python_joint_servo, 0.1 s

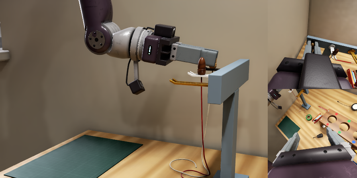R joints 32 -14 47 145 115 42 11, 293 -175 1072, 58 35 -73, 41 -91 -11, 94. L joints 6 33 63 72 -24 -70 3, 599 161 1022, 95 -28 -17, -29 -96 -4, 12. Torso joints 814. Base. Camera 474 -495 1085, -3 98 -19, 100 3 -1
right.servo_j([0.564, -0.236, 0.814, 2.538, 2.010, 0.739, 0.194])
right.gripper.move(0.094)
left.servo_j([0.106, 0.579, 1.102, 1.260, -0.415, -1.220, 0.045])
left.gripper.move(0.012)
torso.move(0.814)
base.move(0.000, 0.000, 0.000)

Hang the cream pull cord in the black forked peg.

left.servo_j([0.105, 0.588, 1.100, 1.253, -0.413, -1.219, 0.044])
left.gripper.move(0.000)
